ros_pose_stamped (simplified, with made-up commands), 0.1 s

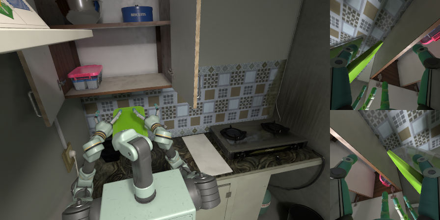R 558 -67 1416, 96 23 14, -14 87 -46, 136, tips 0 -76 147, 66 38 147, -65 38 147. L 565 132 1416, 94 -30 14, 21 86 46, 136, tips 0 76 147, 66 -38 147, -66 -38 147. Base. Camera -356 5 1864, 88 -19 -43, -23 -97 -4
right_pose: {position: {x: 0.5581, y: -0.0674, z: 1.4162}, orientation: {x: -0.233, y: 0.613, z: -0.094, w: 0.749}}
right_gripper: {position: 0.1356}
right_thumb: {thumb_x: 0.0000, thumb_y: -0.0760, thumb_z: 0.1468}
right_index: {index_x: 0.0657, index_y: 0.0379, index_z: 0.1469}
right_middle: {middle_x: -0.0653, middle_y: 0.0379, middle_z: 0.1466}
left_pose: {position: {x: 0.5645, y: 0.1319, z: 1.4158}, orientation: {x: 0.252, y: 0.607, z: 0.064, w: 0.751}}
left_gripper: {position: 0.1357}
left_thumb: {thumb_x: 0.0000, thumb_y: 0.0761, thumb_z: 0.1468}
left_index: {index_x: 0.0656, index_y: -0.0376, index_z: 0.1472}
left_middle: {middle_x: -0.0657, middle_y: -0.0378, middle_z: 0.1469}
base: {forward: 0.0000, left: 0.0000, turn_left: 0.000}

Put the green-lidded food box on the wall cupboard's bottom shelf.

right_pose: {position: {x: 0.5296, y: -0.0400, z: 1.4709}, orientation: {x: -0.226, y: 0.579, z: -0.091, w: 0.778}}
right_gripper: {position: 0.1351}
right_thumb: {thumb_x: 0.0000, thumb_y: -0.0756, thumb_z: 0.1468}
right_index: {index_x: 0.0586, index_y: 0.0470, index_z: 0.1466}
right_middle: {middle_x: -0.0656, middle_y: 0.0381, middle_z: 0.1465}
left_pose: {position: {x: 0.5358, y: 0.1522, z: 1.4712}, orientation: {x: 0.243, y: 0.574, z: 0.064, w: 0.779}}
left_gripper: {position: 0.1352}
left_thumb: {thumb_x: 0.0000, thumb_y: 0.0754, thumb_z: 0.1465}
left_index: {index_x: 0.0587, index_y: -0.0457, index_z: 0.1462}
left_middle: {middle_x: -0.0660, middle_y: -0.0379, middle_z: 0.1468}
